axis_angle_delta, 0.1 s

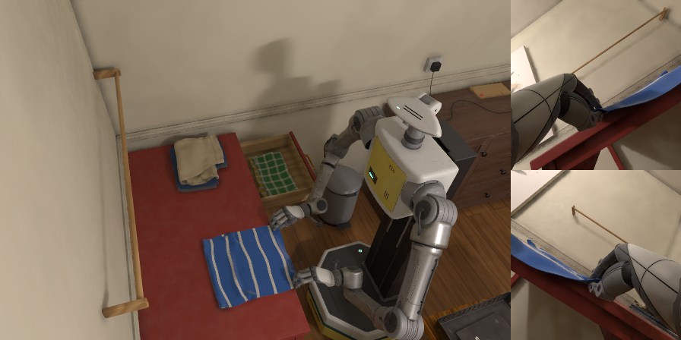R 487 -138 810, 85 13 -52, 51 8 86, 0, tips 18 44 133, 24 58 135, 7 60 135, -11 60 132. L 486 131 809, 87 -12 -47, -47 7 -88, 0, tips 18 -47 132, 24 -60 134, 7 -61 134, -11 -58 132. Base. Camera 876 829 2328, -20 -65 -74, -96 29 0

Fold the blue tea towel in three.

right position: 0.0 0.0 -0.1; thumb: 0.4 3.2 -1.8; index: -0.3 -2.0 -1.0; middle: -0.1 -1.1 -0.5; ring: 0.0 -0.5 0.0
left position: 0.0 0.0 0.0; gripper: 0.0; thumb: 0.3 -2.9 -1.6; index: -0.2 1.8 -0.8; middle: -0.1 0.8 -0.4; ring: 0.0 0.0 0.0
base: 0.0 0.0 0.0
